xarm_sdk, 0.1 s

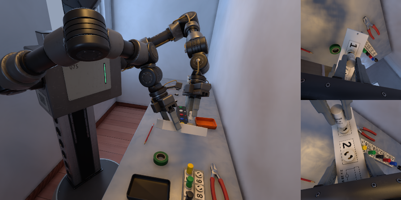R 515 119 966, 53 10 -84, 81 -37 46, 60. L 541 208 994, 25 -48 -84, 85 -31 42, 20. Base. Camera 797 -347 1340, -59 67 -45, 74 67 5
right.set_servo_cartesian([515.3, 118.8, 965.8, 151.3, -15.8, 73.8])
right.set_gripper_position(462)
left.set_servo_cartesian([541.3, 208.5, 994.1, 153.3, 19.4, 60.8])
left.set_gripper_position(152)
base.move(0.0, 0.0, 0.0)

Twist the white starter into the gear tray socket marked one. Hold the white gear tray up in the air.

right.set_servo_cartesian([514.9, 118.7, 966.8, 151.1, -16.1, 73.9])
right.set_gripper_position(385)
left.set_servo_cartesian([541.8, 206.8, 988.8, 153.1, 20.3, 60.8])
left.set_gripper_position(3)
base.move(-0.1, 0.0, 0.0)
